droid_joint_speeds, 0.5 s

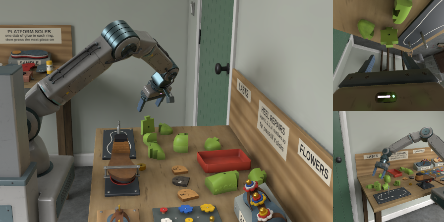R joints 80 48 46 89 3 46 -88, 531 -369 135, 49 31 -81, -61 79 -6, 80. Torso joints 485. Base. Camera -1253 -422 709, 95 -1 -32, 0 -100 2

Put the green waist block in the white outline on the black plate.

[0.11, 0.14, 0.10, 0.00, 0.08, -0.02, -0.15, 0.27, 0.000, 0.000, 0.000, 0.000]
